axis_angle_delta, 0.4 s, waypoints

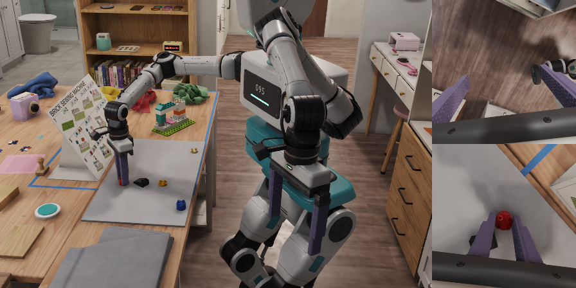R 510 -296 29, 0 0 -100, 8 -100 0, 30. L 355 471 287, 0 0 -100, 0 -100 0, 128. Base. Camera 838 1064 861, -41 -79 -45, -89 45 1

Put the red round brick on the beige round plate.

right position: -0.5 -0.6 1.6; rotation: 0.00 0.00 -1.00 0.5; gripper: 0.0
